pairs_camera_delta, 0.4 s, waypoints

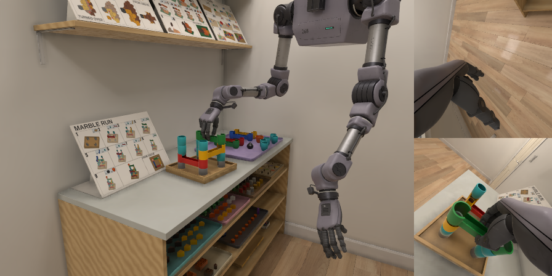R 16 -6 1387, -4 97 24, -61 17 -77, 22, tips 15 29 124, 22 66 125, 5 66 125, -12 43 56, -28 40 51. L 429 342 954, 53 84 9, 64 -47 60, 96, tips 15 12 123, 26 -105 124, 5 -106 125, -16 -106 122, -40 -102 103. Base. Camera 1224, 0 -97 -24

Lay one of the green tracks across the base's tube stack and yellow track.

R: position x=+0 y=+6 z=+2 rotation rx=+0.0 ry=+0.0 rz=+0.1 grip=-14 thumb thumb_x=+0 thumb_y=+5 thumb_z=-1 index index_x=+0 index_y=-2 index_z=-1 middle middle_x=+0 middle_y=-3 middle_z=-1 ring ring_x=+0 ring_y=+0 ring_z=+0 little little_x=+0 little_y=+0 little_z=+0 | L: position x=+0 y=+0 z=+0 | base forward=+0 left=+0 turn_left=+0.0
